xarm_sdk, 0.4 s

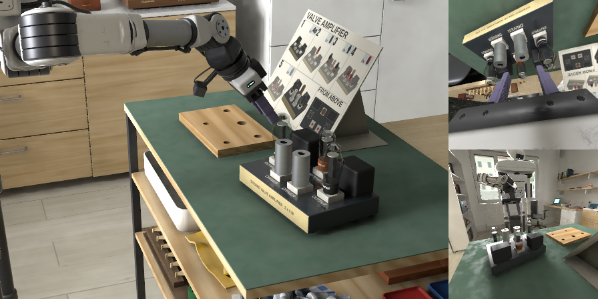R 715 -143 208, 56 5 -82, -9 100 0, 51. Base. Camera 262 -1538 773, 23 89 -41, 97 -25 0
arm.set_servo_cartesian([714.8, -142.8, 207.9, 179.9, 34.5, -174.8])
arm.set_gripper_position(397)
base.move(0.0, 0.0, 0.0)

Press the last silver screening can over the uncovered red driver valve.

finish()
